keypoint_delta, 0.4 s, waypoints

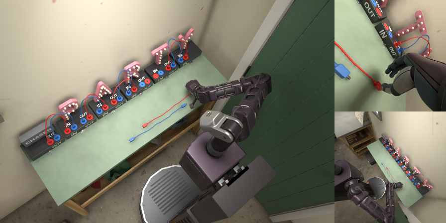R 284 1373 762, 23 94 26, -62 -7 78, 21, tips 13 23 104, 20 57 105, 5 57 105, -8 34 55, -18 33 50. Base. Camera 2285, 10 90 42, 99 -11 0

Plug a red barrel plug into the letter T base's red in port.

R513550516499499500499499500t500500500i500500500m500500500r500500500l499500499 B500500500
